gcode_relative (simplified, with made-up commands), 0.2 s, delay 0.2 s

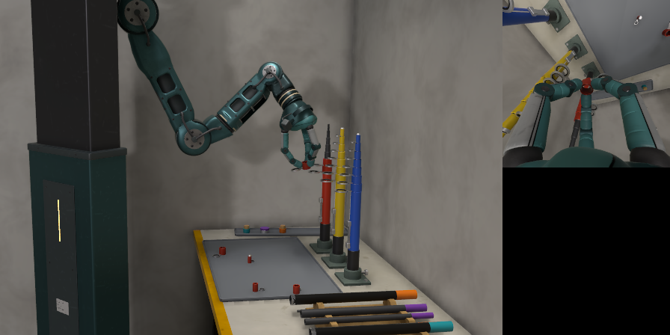R 358 -338 275, 17 -14 -98, 26 96 -9, 16, tips 0 -16 152, 15 9 152, -14 8 152. Base. Camera -1062 -1232 548, 79 59 -17, 61 -80 1

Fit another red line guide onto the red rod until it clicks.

G91 G1 X34.5 Y2.7 Z43.3 A1.3 B2.6 C5.0 S2.0
